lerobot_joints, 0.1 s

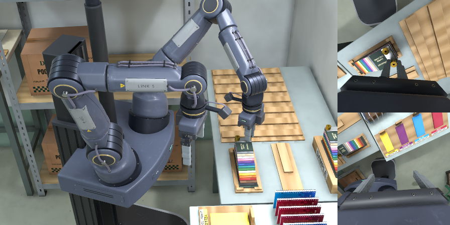R joints -20 0 -4 97 -19 89 17, 358 -226 313, 0 0 -100, 0 -100 0, 110. L joints 13 38 33 104 -47 59 -148, 451 142 78, 0 -1 -100, 25 97 0, 17. Torso joints 490. Base. Camera 651 -1148 1170, -29 74 -61, 94 34 -4
{"right_j1.pos": -19.5, "right_j2.pos": -0.3, "right_j3.pos": -3.8, "right_j4.pos": 97.3, "right_j5.pos": -19.3, "right_j6.pos": 88.7, "right_j7.pos": 17.1, "right_grip.pos": 100, "left_j1.pos": 12.7, "left_j2.pos": 37.9, "left_j3.pos": 32.8, "left_j4.pos": 104.1, "left_j5.pos": -46.8, "left_j6.pos": 58.8, "left_j7.pos": -148.5, "left_grip.pos": 15, "t1.pos": 489.8, "forward.pos": 0.0, "left.pos": 0.0, "turn_left.pos": 0.0}

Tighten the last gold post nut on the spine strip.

{"right_j1.pos": -19.5, "right_j2.pos": -0.3, "right_j3.pos": -3.8, "right_j4.pos": 97.3, "right_j5.pos": -19.3, "right_j6.pos": 88.8, "right_j7.pos": 17.1, "right_grip.pos": 100, "left_j1.pos": 12.6, "left_j2.pos": 38.1, "left_j3.pos": 32.7, "left_j4.pos": 104.0, "left_j5.pos": -46.8, "left_j6.pos": 58.8, "left_j7.pos": -148.7, "left_grip.pos": 8, "t1.pos": 489.7, "forward.pos": 0.0, "left.pos": 0.0, "turn_left.pos": 0.0}
